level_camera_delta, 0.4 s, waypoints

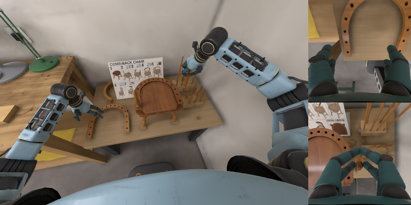R 191 366 475, -7 90 44, 99 0 15, 0, tips 19 -5 131, 19 8 131, -19 15 131, -19 -17 131. L -388 556 298, 0 100 0, 99 0 14, 112, tips 19 66 131, 19 -66 131, -19 -66 131, -19 66 131. Base. Head -8 54. Camera 716, 0 81 58, 100 0 0

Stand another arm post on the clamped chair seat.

R468455419499497500500t500503499i500495498m500494498r500505498 L500500500500500500500 B500500500
